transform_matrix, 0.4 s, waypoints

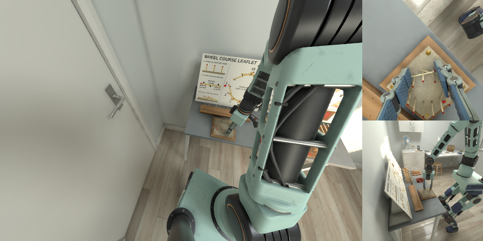R 409 75 42, 0 -1 -100, -97 25 0, 46. Camera -19 168 650, 48 26 -84, 47 -88 0
matrix: -0.252 -0.968 -0.002 0.409 -0.968 0.252 -0.007 0.075 0.007 0.000 -1.000 0.042; gripper: 0.046

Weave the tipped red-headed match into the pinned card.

matrix: -0.255 -0.967 0.005 0.409 -0.967 0.255 -0.004 0.076 0.003 -0.006 -1.000 0.042; gripper: 0.061
